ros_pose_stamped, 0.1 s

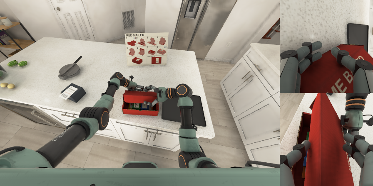R 520 -40 150, 28 78 -56, 93 -7 37, 63, tips 0 -40 146, 12 41 147, -12 40 147. L 649 -18 50, 11 -73 -67, -28 -67 68, 17, tips 0 18 146, 12 -16 147, -12 -16 146. Base. Head 0 52. Camera 130 0 687, 61 0 -79, 0 -100 0
right_pose: {position: {x: 0.5199, y: -0.0397, z: 0.1500}, orientation: {x: -0.586, y: -0.659, z: -0.436, w: 0.178}}
right_gripper: {position: 0.0633}
right_thumb: {thumb_x: 0.0000, thumb_y: -0.0397, thumb_z: 0.1456}
right_index: {index_x: 0.0115, index_y: 0.0411, index_z: 0.1469}
right_middle: {middle_x: -0.0115, middle_y: 0.0403, middle_z: 0.1469}
left_pose: {position: {x: 0.6487, y: -0.0182, z: 0.0496}, orientation: {x: 0.909, y: -0.106, z: 0.107, w: 0.389}}
left_gripper: {position: 0.0173}
left_thumb: {thumb_x: 0.0000, thumb_y: 0.0180, thumb_z: 0.1456}
left_index: {index_x: 0.0115, index_y: -0.0164, index_z: 0.1467}
left_middle: {middle_x: -0.0115, middle_y: -0.0163, middle_z: 0.1464}
base: {forward: 0.0000, left: 0.0000, turn_left: 0.000}
head: {pan: -0.001, tilt: 0.906}

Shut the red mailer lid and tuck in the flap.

right_pose: {position: {x: 0.5111, y: -0.0398, z: 0.1331}, orientation: {x: -0.580, y: -0.663, z: -0.439, w: 0.175}}
right_gripper: {position: 0.0610}
right_thumb: {thumb_x: 0.0000, thumb_y: -0.0374, thumb_z: 0.1456}
right_index: {index_x: 0.0115, index_y: 0.0413, index_z: 0.1463}
right_middle: {middle_x: -0.0115, middle_y: 0.0404, middle_z: 0.1468}
left_pose: {position: {x: 0.6478, y: -0.0187, z: 0.0480}, orientation: {x: 0.908, y: -0.102, z: 0.109, w: 0.391}}
left_gripper: {position: 0.0175}
left_thumb: {thumb_x: 0.0000, thumb_y: 0.0185, thumb_z: 0.1459}
left_index: {index_x: 0.0115, index_y: -0.0166, index_z: 0.1468}
left_middle: {middle_x: -0.0115, middle_y: -0.0170, middle_z: 0.1467}
base: {forward: 0.0001, left: -0.0001, turn_left: 0.000}
